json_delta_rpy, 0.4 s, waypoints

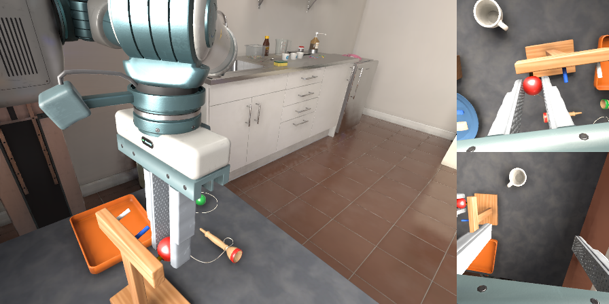R 732 -136 383, 0 0 -100, 0 -100 0, 128. L 732 70 194, 1 -7 -100, -100 -8 0, 28. Camera 932 -38 456, -61 62 -49, 69 72 4

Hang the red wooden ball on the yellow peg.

{"right": {"position": {"x": 0.4, "y": 0.6, "z": 0.0}, "rotation": {"roll": 0.0, "pitch": -0.1, "yaw": 0.0}}, "left": {"position": {"x": 0.3, "y": -4.8, "z": -1.1}, "rotation": {"roll": -0.9, "pitch": -0.2, "yaw": 0.1}, "grip": 0.00}}
